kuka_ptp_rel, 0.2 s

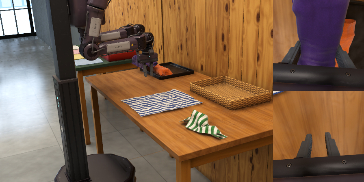R joints -20 -3 -2 115 -32 -96 -53, 340 -169 97, 0 0 -100, -100 9 0, 27. L joints 2 1 -6 96 10 -90 -93, 492 199 105, 14 0 -99, 99 0 14, 66. Torso joints 879. Base. Camera -466 -1840 588, 38 87 -30, 91 -41 -6

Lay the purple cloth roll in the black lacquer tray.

R: PTP_REL {A1 -0.06, A2 -0.05, A3 0.12, A4 0.04, A5 -0.03, A6 0.04, A7 -0.10}
L: PTP_REL {A1 -0.02, A2 0.05, A3 -0.12, A4 0.06, A5 0.04, A6 -0.03, A7 0.08}
L: GRIP(64.0)
SET_base({forward 4.3, left -5.5, turn_left -0.08})
